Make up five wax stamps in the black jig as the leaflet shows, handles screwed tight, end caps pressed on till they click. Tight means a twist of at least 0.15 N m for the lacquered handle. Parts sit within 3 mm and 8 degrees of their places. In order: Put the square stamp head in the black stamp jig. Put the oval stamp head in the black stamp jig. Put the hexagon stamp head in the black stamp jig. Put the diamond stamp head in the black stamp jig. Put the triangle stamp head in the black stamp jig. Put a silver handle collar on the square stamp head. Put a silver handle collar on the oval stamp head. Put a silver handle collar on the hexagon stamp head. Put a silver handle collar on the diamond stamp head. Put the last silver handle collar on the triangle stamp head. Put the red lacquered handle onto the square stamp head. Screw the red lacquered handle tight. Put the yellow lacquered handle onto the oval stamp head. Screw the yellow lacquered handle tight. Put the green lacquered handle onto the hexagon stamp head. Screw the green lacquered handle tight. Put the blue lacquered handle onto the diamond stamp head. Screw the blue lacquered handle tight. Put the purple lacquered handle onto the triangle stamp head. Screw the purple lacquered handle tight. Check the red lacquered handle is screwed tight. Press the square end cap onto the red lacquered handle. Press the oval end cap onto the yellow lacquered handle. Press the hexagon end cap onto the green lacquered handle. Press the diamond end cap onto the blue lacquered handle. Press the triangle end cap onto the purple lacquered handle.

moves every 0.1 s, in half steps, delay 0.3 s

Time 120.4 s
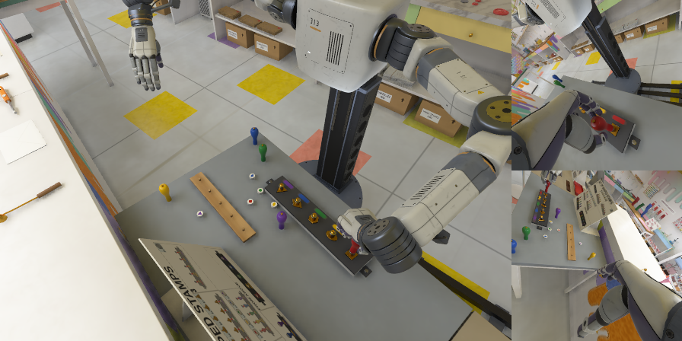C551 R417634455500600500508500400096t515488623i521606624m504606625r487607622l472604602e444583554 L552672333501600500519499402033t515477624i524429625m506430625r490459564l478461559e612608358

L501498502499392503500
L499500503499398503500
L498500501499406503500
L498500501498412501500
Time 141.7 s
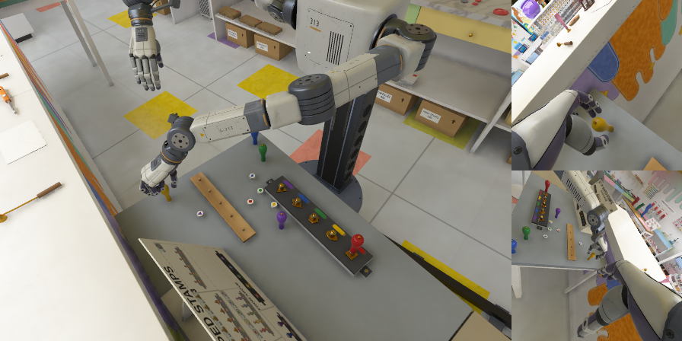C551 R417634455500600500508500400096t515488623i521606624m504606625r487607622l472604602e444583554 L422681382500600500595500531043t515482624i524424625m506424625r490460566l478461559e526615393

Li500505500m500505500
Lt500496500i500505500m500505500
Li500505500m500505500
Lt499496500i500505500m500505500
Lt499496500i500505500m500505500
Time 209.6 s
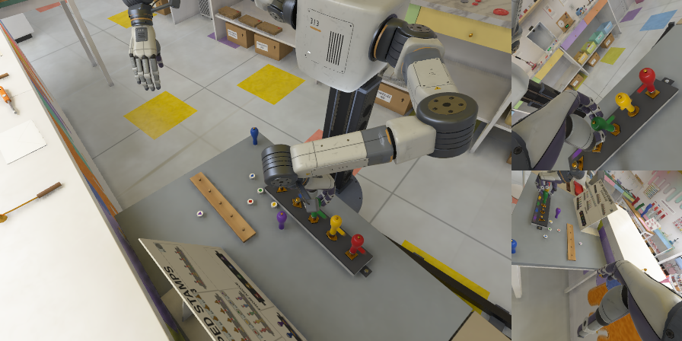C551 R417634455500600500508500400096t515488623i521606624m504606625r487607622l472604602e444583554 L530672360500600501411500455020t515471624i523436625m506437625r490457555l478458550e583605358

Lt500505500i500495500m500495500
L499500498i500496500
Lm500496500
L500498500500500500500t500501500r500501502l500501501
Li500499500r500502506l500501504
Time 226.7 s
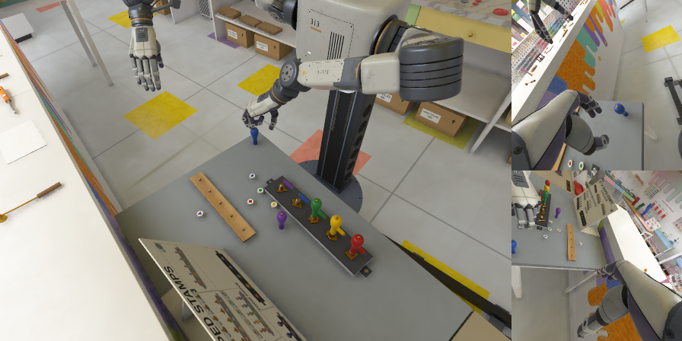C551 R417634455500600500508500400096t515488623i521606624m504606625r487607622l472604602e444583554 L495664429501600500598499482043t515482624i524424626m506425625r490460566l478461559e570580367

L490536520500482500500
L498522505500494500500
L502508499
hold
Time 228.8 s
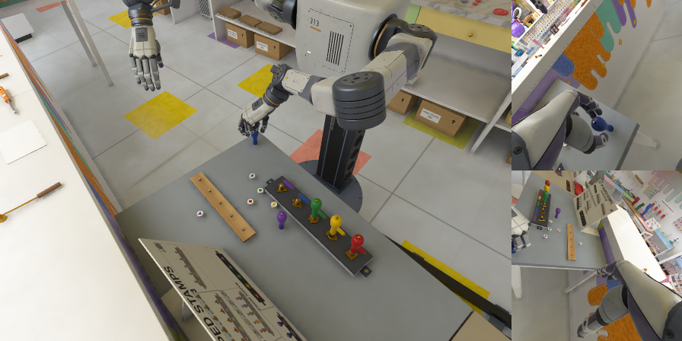C551 R417634455500600500508500400096t515488623i521606624m504606625r487607622l472604602e444583554 L489682440500600500599500515034t515478624i523429626m507429625r490460566l478461559e546601374

Lt500496500i500506500m500505500
Lt500498500i500506500m500505500
Lt500497499i500503499m500501499
Lt500490497i499504498m500502498r500499498l500500499
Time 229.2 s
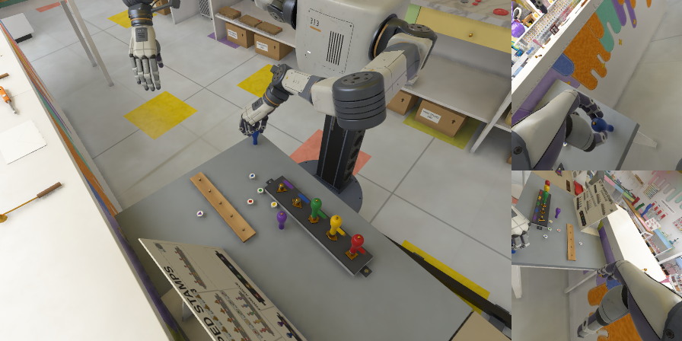C551 R417634455500600500508500400096t515488623i521606624m504606625r487607622l472604602e444583554 L489682440500600500599500515024t515474625i524436626m506434625r490460566l478461559e546601374

Lt501483495i499505497m499504497r500500497l501500497
Lt502483496i499507498m499506498
L500498500t502485496m500507498r500500497
L500494500i498508498m500508498r500500497l501500498
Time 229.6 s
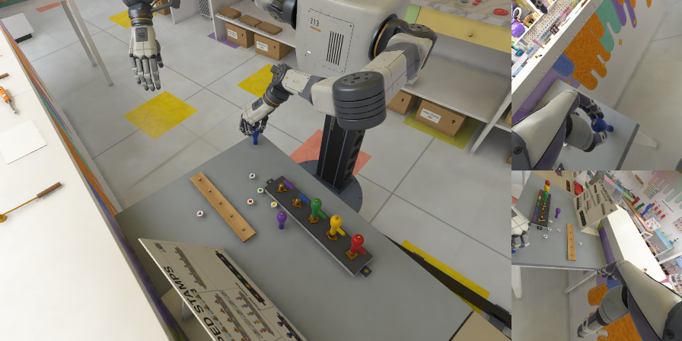C551 R417634455500600500508500400096t515488623i521606624m504606625r487607622l472604602e444583554 L489682440500600500599500515022t515473624i524438625m507435625r490460565l478461559e546601374

L500482500l500500498
L500466500m500508497r500500497l500500498
L505444490500492500500l500500498
L511422473500476500500e528444496
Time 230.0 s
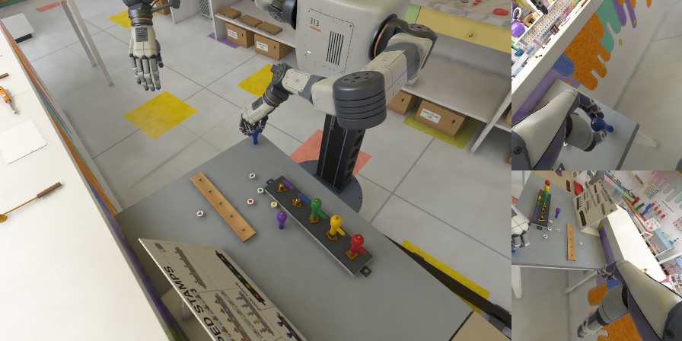C551 R417634455500600500508500400096t515488623i521606624m504606625r487607622l472604602e444583554 L489681440500600500599500515020t515471624i524438626m506435625r490460562l479461555e546601374

L523426447500454500500r500499497l500499498e538442493
L534454422500434500500e538462488
L542478404500418500500e535482485
L544494397499412498500e529496485
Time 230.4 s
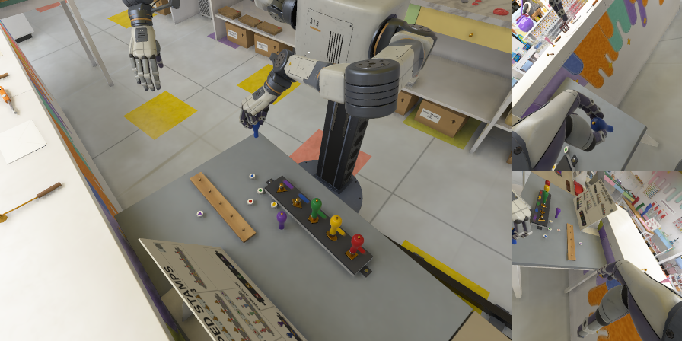C551 R417634455500600500508500400096t515488623i521606624m504606625r487607622l472604602e444583554 L491668436500600500597500526020t515471624i524438626m506435625r490460559l479460553e550593373

L546500396499410498500r499499499l500499499e530500483
L546502396499410498500e532504482
L545502395499408498500e534506481
L545502395499408498500r500498499e536510481
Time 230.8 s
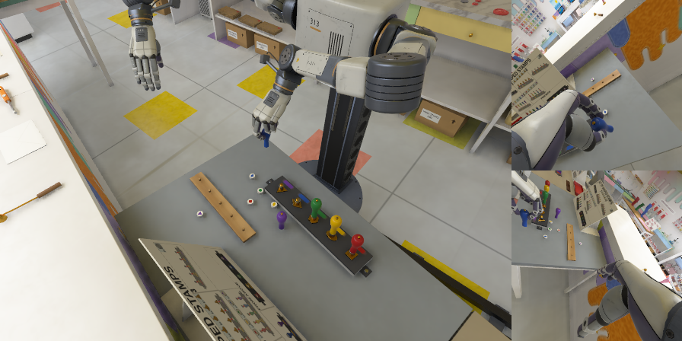C551 R417634455500600500508500400096t515488623i521606624m504606625r487607622l472604602e444583554 L499664417500600501567500575020t515471624i524438626m506435625r490459557l479460552e558588370

L545502395497408499500e537510480
L547502396497410499500e536492489
L545504401499414498500e533486492
L540506409499422498500e531496491
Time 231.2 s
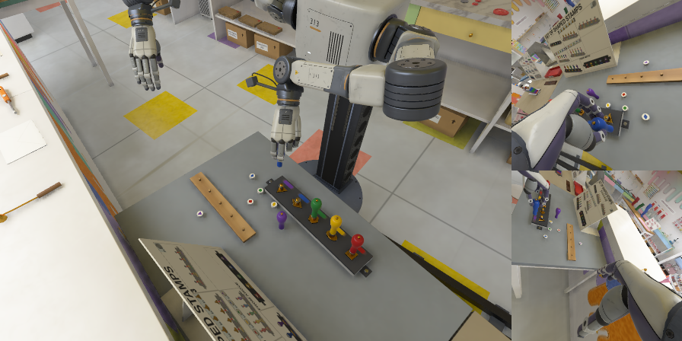C551 R417634455500600500508500400096t515488623i521606624m504606625r487607622l472604602e444583554 L509664396499600501508499600020t515471624i524438626m506435625r490457556l478459551e566590366

L531514432499440498500
L517522460499466498500
L507522483498486501500
L501512496498496501500
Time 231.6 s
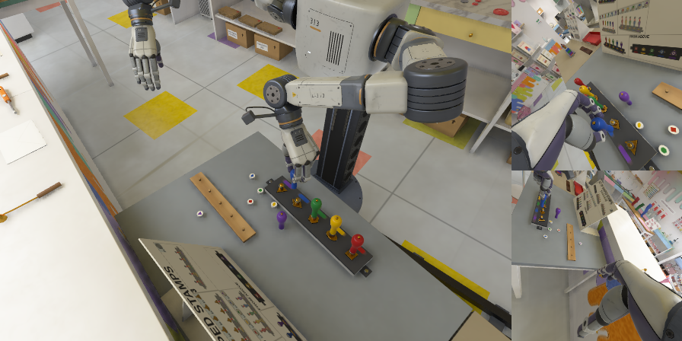C551 R417634455500600500508500400096t515488623i521606624m504606625r487607622l472604602e444583554 L518665376500600501451499587020t515471624i524438626m506435625r490457556l478459551e573589363

hold
hold
hold
L502506499
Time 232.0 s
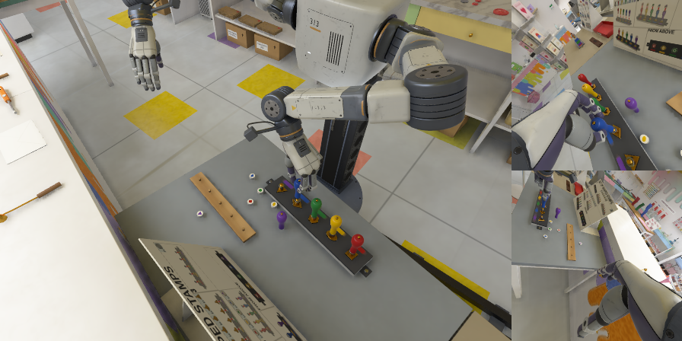C551 R417634455500600500508500400096t515488623i521606624m504606625r487607622l472604602e444583554 L519668373500600500442500582020t515471624i524438626m506435625r490457556l478459551e575591362

L501510497503500501500
L501510497
L500508500
L500506500
L500506500
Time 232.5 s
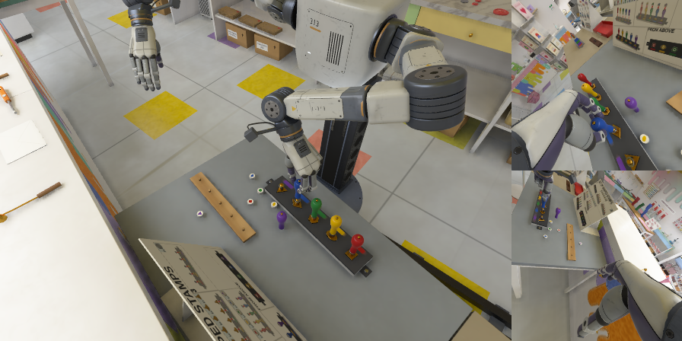C551 R417634455500600500508500400096t515488623i521606624m504606625r487607622l472604602e444583554 L520669373500600501443499582020t515471624i524438626m506435625r490457556l478459551e575592362

L500504500
L500504500
hold
hold
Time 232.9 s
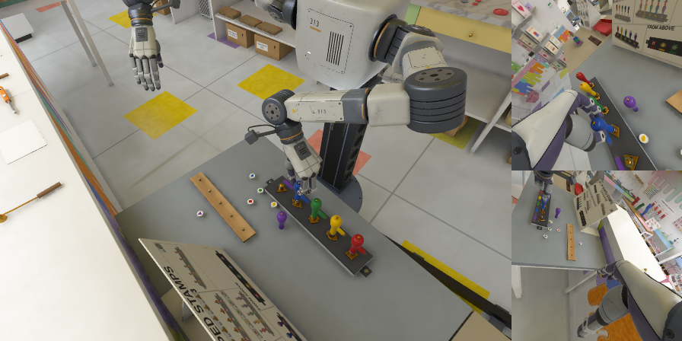C551 R417634455500600500508500400096t515488623i521606624m504606625r487607622l472604602e444583554 L520670373499600501443499582020t515471624i524438626m506435625r490457556l478459551e575593362

hold
L500502500
L500506500500506500500
L500506500500528500500
L500504500500554500500
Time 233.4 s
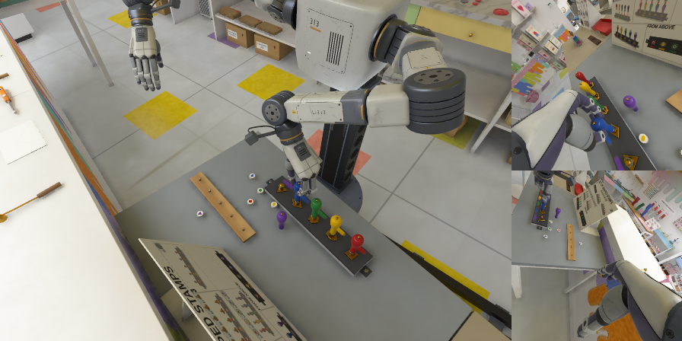C551 R417634455500600500508500400096t515488623i521606624m504606625r487607622l472604602e444583554 L520671373499600501443499582020t515471624i524438626m506435625r490457556l478459551e575593361

L501504502500582500500e550486492
L500504500500600500500t500486496
L503502501500610500500e594494490
L503504501500614500500
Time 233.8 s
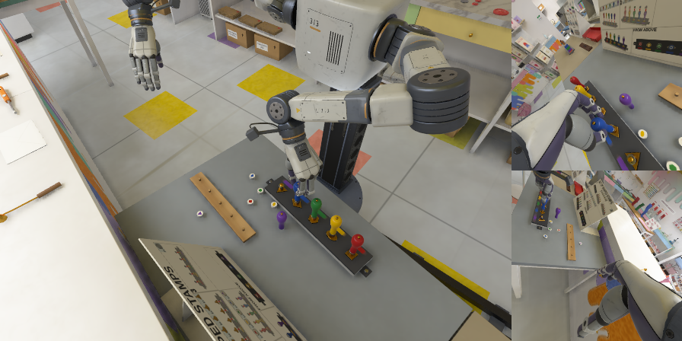C551 R417634455500600500508500400096t515488623i521606624m504606625r487607622l472604602e444583554 L519671373500600501459499591020t516472624i524438626m506436625r490457556l478459551e577593361

L501504502502612499500
L501502502500612500500e623536500
L503504501501602502500
L503504501501596502500
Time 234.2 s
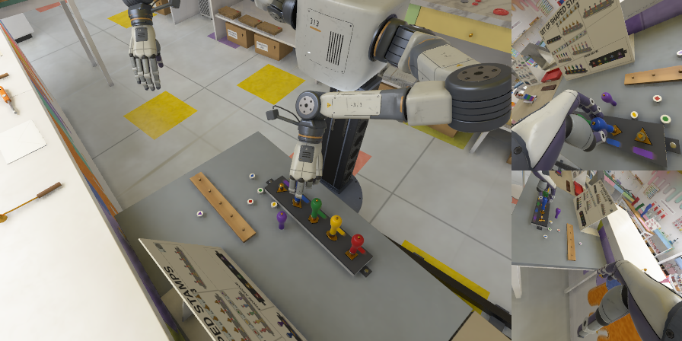C551 R417634455500600500508500400096t515488623i521606624m504606625r487607622l472604602e444583554 L519671373501600501532499595020t516472624i523438625m506436625r490457556l478459551e595591359

L502504499501586502500
L502504499501576502500e533496509
L502504499501570502500
L502504499500566500500e509506501
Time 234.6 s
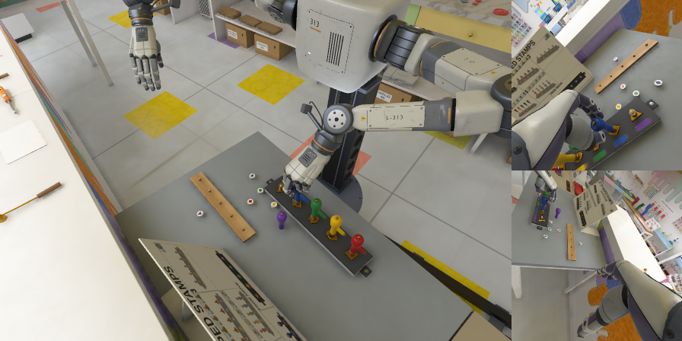C551 R417634455500600500508500400096t515488623i521606624m504606625r487607622l472604602e444584554 L520672373502600501588498548020t516472624i523438625m506436625r490457556l478459551e616597360

L501504497500566500500e507532495
L501504497502566499500e501552491
L501504497503568501500e492558490
L502504499503578501500e479560488
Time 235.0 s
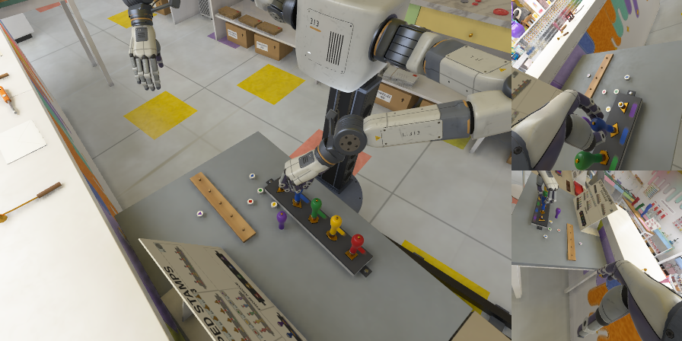C551 R417634455500600500508500400096t515488623i521606624m504606625r487607622l472604602e444583554 L520672374502600499600498499020t516472624i523438625m506436625r490457556l478459551e620596362

L502504499502592499500t499486496
L500504500500602500500
L500504500500610500500
L502504499502610499500
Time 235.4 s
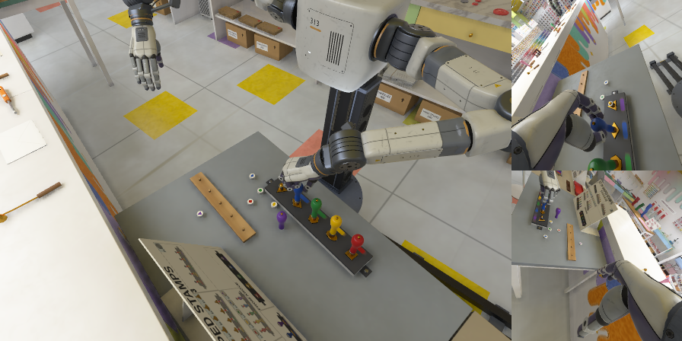C551 R417634455500600500508500400096t515488623i521606624m504606625r487607622l472604602e444583554 L520672373501600499587498450020t516472624i523438625m506436625r490457556l478459551e619607360

L499504498502612499500
L499504498501614497500e398500501
L499504498499612498500e402486506
L499502498499612498500
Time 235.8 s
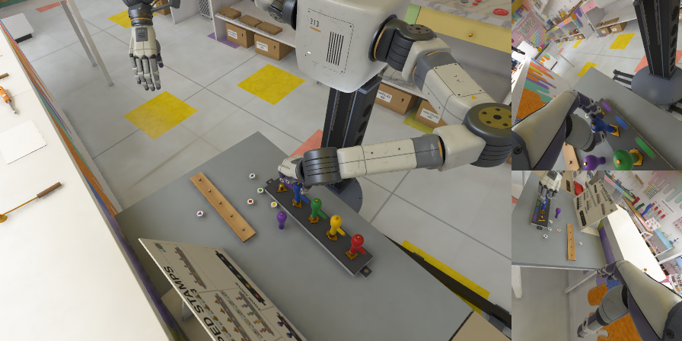C551 R417634455500600500508500400096t515488623i521606624m504606625r487607622l472604602e444583554 L520672373500600498530498405020t515472624i523439625m506436625r490457556l478459551e604612357

L499504498499612498500e422486513
L498504501499612498500e427476516
L498502501499612498500e440460517
L498502501499584498500e460462514
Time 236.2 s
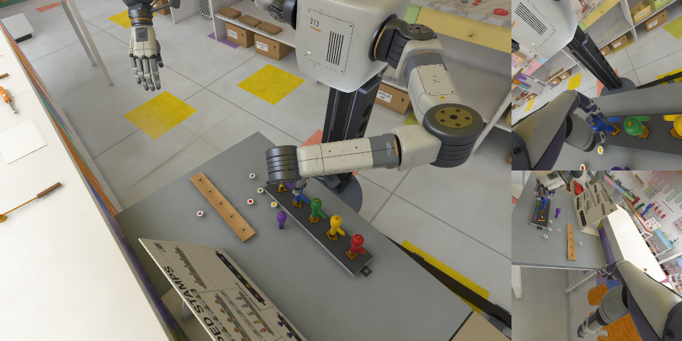C551 R417634455500600500508500400096t515488623i521606624m504606625r487607622l472604602e444583554 L520672373499600499452498412020t515472624i523439625m506436625r490457556l478459551e585611357

L500504500499542498500
hold
hold
Lt500487497i499506498
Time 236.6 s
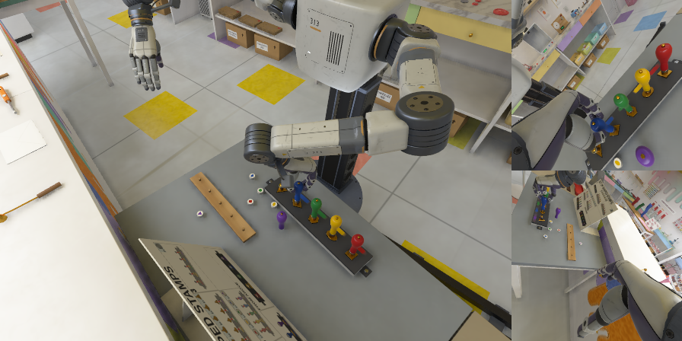C551 R417634455500600500508500400096t515488623i521606624m504606625r487607622l472604602e444583554 L520672373498600500406498466020t515472624i523439625m506436625r490457556l478459551e573604360

L498502501t500494499i500503499m500504499
Lt500501500i500499500m500499500
Lt500502500i500497500m500497500
Lt500504500i499496500m500496500
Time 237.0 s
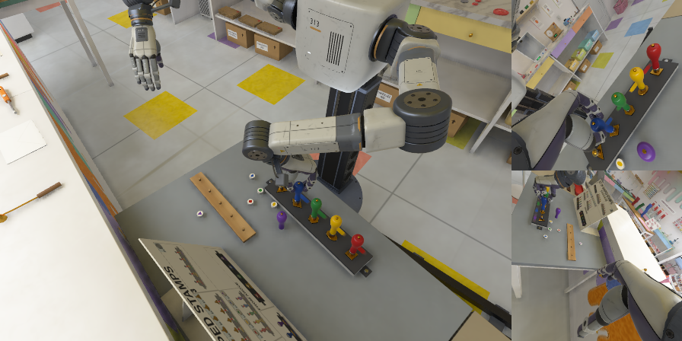C551 R417634455500600500508500400096t515488623i521606624m504606625r487607622l472604602e444583554 L520672373499600499404499471020t515472624i523439625m506436625r490457556l478459551e572604360

Lt500505500i500491500m500495500r500502502l500501501
Lt500503500r500501504l500501503
Lt500501500i500495500r500502507l501503504
Li500499500r500501506l501501506
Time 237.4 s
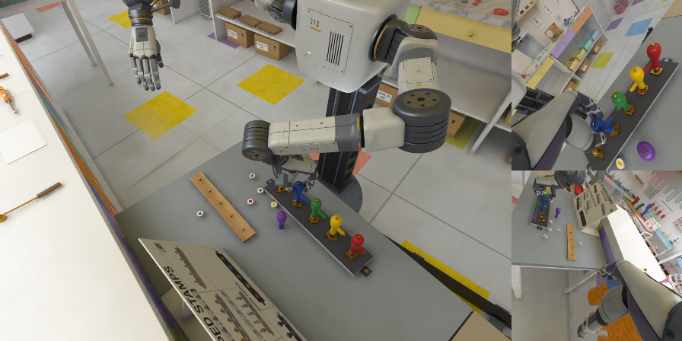C551 R417634455500600500508500400096t515488623i521606624m504606625r487607622l472604602e444583554 L520672373499600499404499471024t515474624i524436625m506434625r490457556l478459551e572604360

L500500500500494500500r500500504l500500504
L500500500500486500500r500500502l500500503
L502500499500456500500r500500502l500500502
L502500499503418501500e535506490
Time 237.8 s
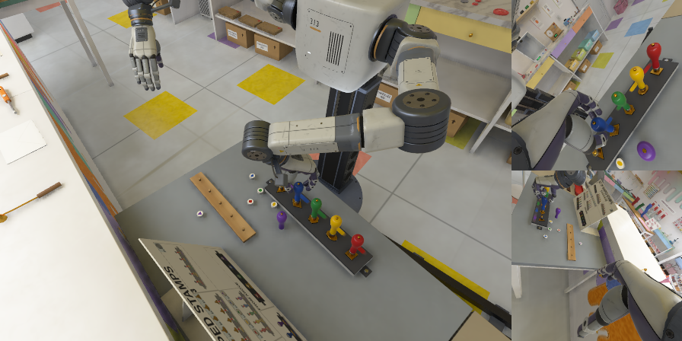C551 R417634455500600500508500400096t515488623i521606624m504606625r487607622l472604602e444583554 L520672373499600499404499471034t515478624i524429625m506429625r490459562l479461555e572604360

L501500497503394501500r500500502
L499498498502388499500r500501501
L500500500502388499500l501500501e578508487
L501498502502386499500
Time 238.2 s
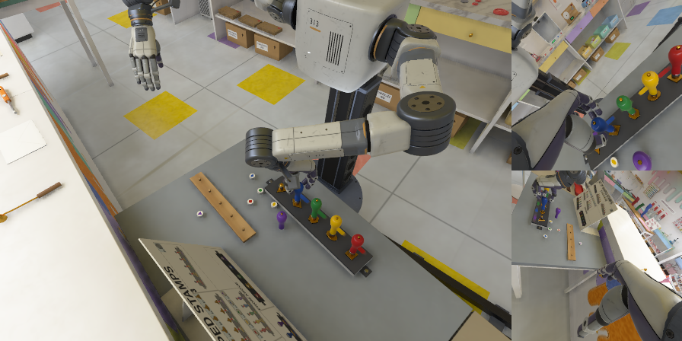C551 R417634455500600500508500400096t515488623i521606624m504606625r487607622l472604602e444583554 L520672373499600499418499442034t515478624i524429625m506429625r490459565l478461559e575605359

L501498502502386499500e598498494
L501498502501384502500
L500498500501384502500e605492507
L503498501501384502500
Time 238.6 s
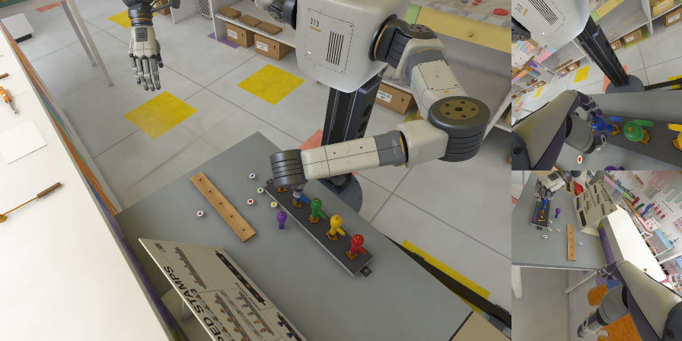C551 R417634455500600500508500400096t515488623i521606624m504606625r487607622l472604602e444583554 L520672373500600499475499403034t515477624i524429625m506429625r490460566l479461559e590607357

L501498502501396502500e585482516
L499500503499408503500e561474516
L498500501498418501500
L501500502500426500500e530468513
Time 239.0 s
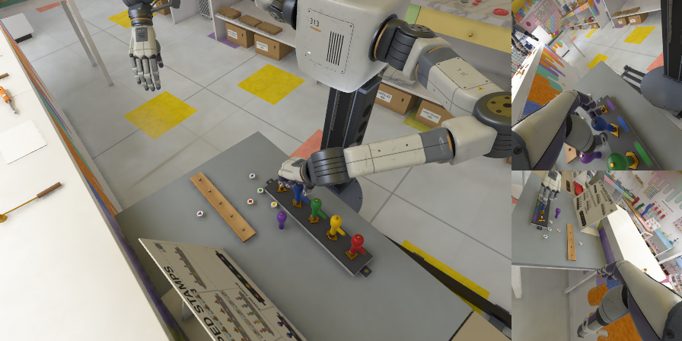C551 R417634455500600500508500400096t515488623i521606624m504606625r487607622l472604602e444583554 L520672373501600500564499423034t515477624i524429625m506429625r490460566l479461560e611605358

L501500502501432502500e520480510
L499498503501436502500e512506504
L499500503500434500500e512526498
L500500500500426500500e496532495
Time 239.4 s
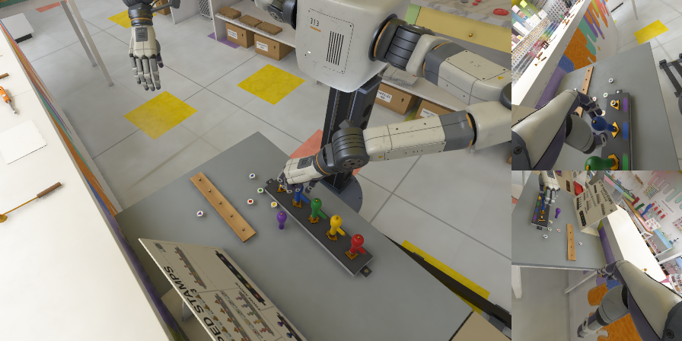C551 R417634455500600500508500400096t515488623i521606624m504606625r487607622l472604602e444583554 L520672373501600500596499474034t515477624i524429625m506429625r490460566l479461560e621600361

L497500499500420500500
L497498499498412501500
L497500499498402501500
L497500499500394500500e401492485
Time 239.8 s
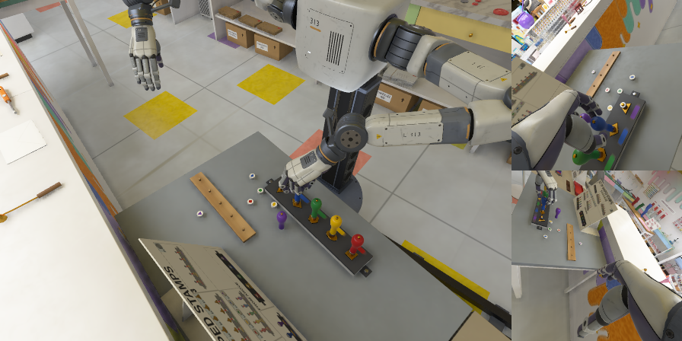C551 R417634455500600500508500400096t515488623i521606624m504606625r487607622l472604602e444583554 L520672373501600501598499522034t515477624i524429625m506429625r490460566l479461560e622603361

L496500499499390498500
L497500499499386498500
L498500501499386498500e374500503
L500502500499386496500e383488510
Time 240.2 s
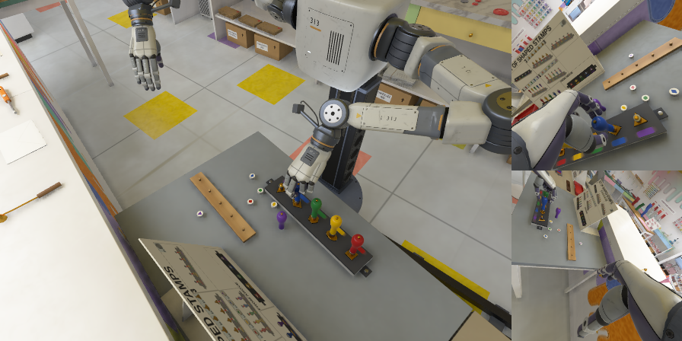C551 R417634455500600500508500400096t515488623i521606624m504606625r487607622l472604602e444583554 L520672373499600501562500579034t515477624i524429625m506429625r490460566l479461560e610604358

L500500500501384496500e389460523
L500500500501402497500e416448526
L500498500499442498500
hold
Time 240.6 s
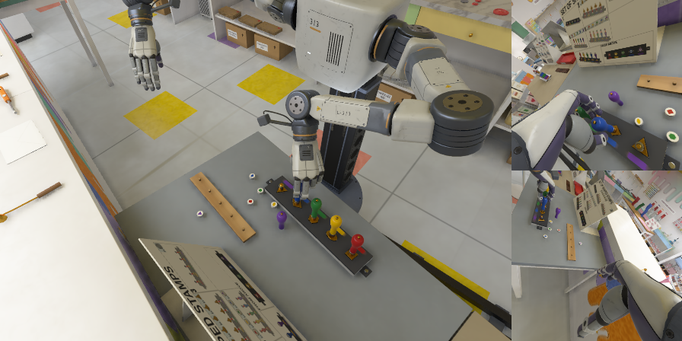C551 R417634455500600500508500400096t515488623i521606624m504606625r487607622l472604602e444583554 L520671373499600500495500600034t515477624i524429625m506429625r490460566l479461560e585603358

hold
hold
hold
Lt500497500i500504500m500503500
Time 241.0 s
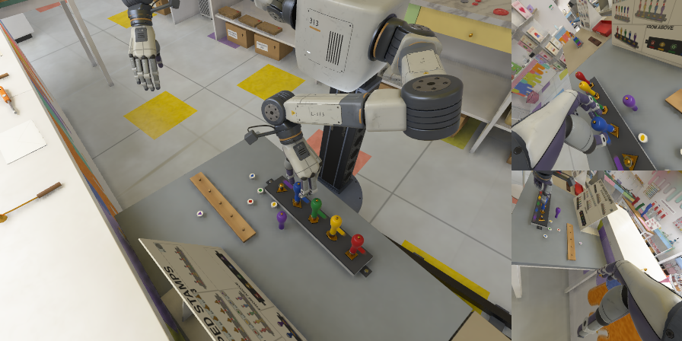C551 R417634455500600500508500400096t515488623i521606624m504606625r487607622l472604602e444583554 L520671373500600500443500582034t515477624i524429625m506429625r490460566l479461560e575596361

Lt500495500i500505500m500504500
Li500505500m500504500
L500500500t500496500i500505500m500504500
Lt500496500i500504500m500504500
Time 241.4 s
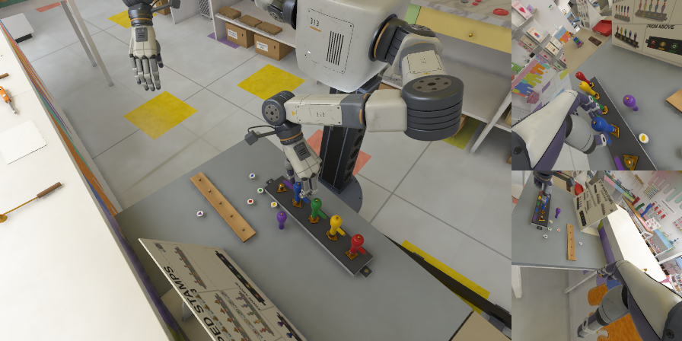C551 R417634455500600500508500400096t515488623i521606624m504606625r487607622l472604602e444583554 L520672373500600500443500582033t515477624i524430625m506430625r490460566l479461560e575596361

Lt500499500i500501500m499500500
Lt501494498i499503499m500502499r500500499l500500499
Lt501488497i499506498m500505498r500500497l500500497
Lt501485496i499507498m500506498
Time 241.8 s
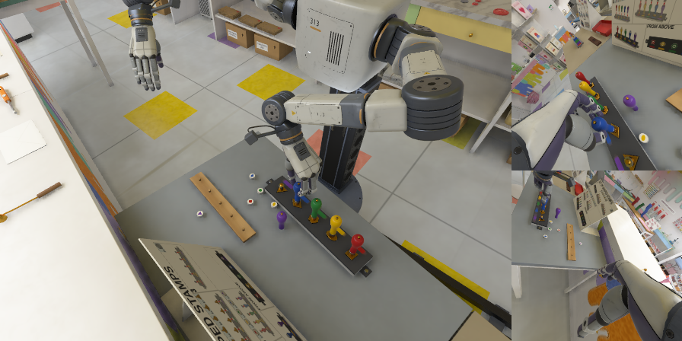C551 R417634455500600500508500400096t515488623i521606624m504606625r487607622l472604602e444583554 L520671373500600500443500582023t515473625i524435626m506435625r490460566l479461560e574596361

L500500500500522500500i499507498r500500497l501500497
L499502503500550500500t501486496i499509498m500507498r500500497l501499498e523484498
L501502502500578500500t501486496l501499498
L502502499500598500500r500500497l500500498
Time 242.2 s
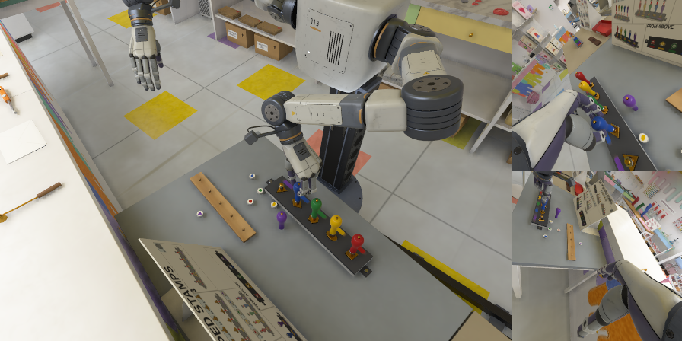C551 R417634455500600500508500400096t515488623i521606624m504606625r487607622l472604602e444583554 L520672373500600500443500582021t515471624i524436625m506435625r490460564l479461557e574596361

L502502499500606500500e593494488
L502502499500608500500r500499497l500500498
L502502499500610500500e620504497
L502504499503612501500
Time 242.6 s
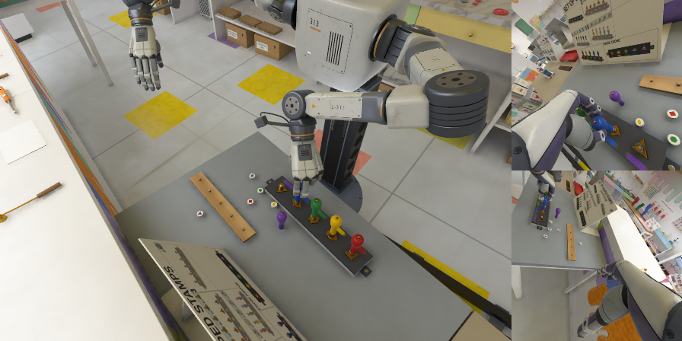C551 R417634455500600500508500400096t515488623i521606624m504606625r487607622l472604602e444583554 L519672373500600500490500600020t515471624i524436626m507435625r490460561l479460555e584594359

L502502499503606501500r499499498l500499498e612514511
L501502497501600502500
L499504498501588502500e552490513
L499504498501574502500r500498499l500499499
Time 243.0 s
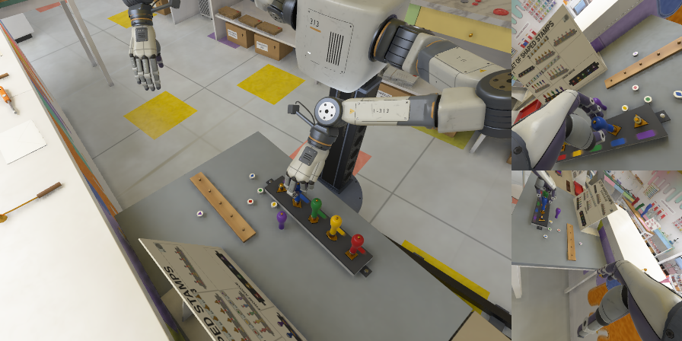C551 R417634455500600500508500400096t515488623i521606624m504606625r487607622l472604602e444584554 L520672373501600500571499570020t515471624i524436626m507435625r491459558l479460553e607595359

L499502498502564499500
L499502498502558499500e509508501
L499502496502560499500e509532495
L501504497501560502500e510550492
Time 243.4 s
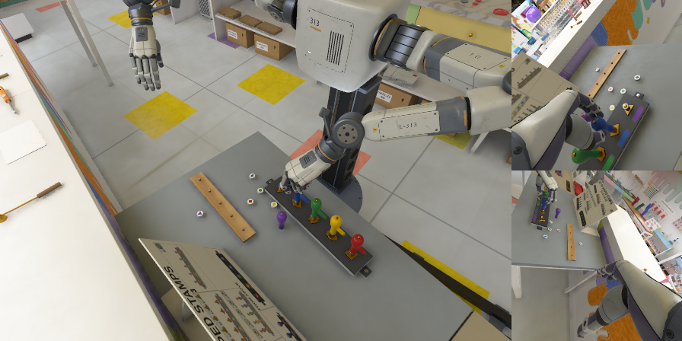C551 R417634455500600500508500400096t515488623i521606624m504606625r487607622l472604602e444583554 L520672373500600500598500517020t515471624i524437626m507435625r490458556l478458551e619593362

L501504497500562500500e498554490
L499502498500566500500e485558488
L497502499502582499500e465558485
L499504498502596499500
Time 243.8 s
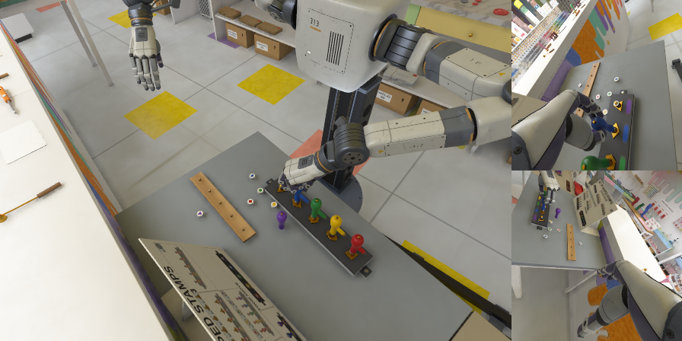C551 R417634455500600500508500400096t515488623i521606624m504606625r487607622l472604602e444583554 L520672373500600500597500475020t515471624i524436626m507435625r490457556l478458551e620598361

L500504500502606499500
L498502501500608500500
L498502501499610498500e395506491
L498504501499612498500
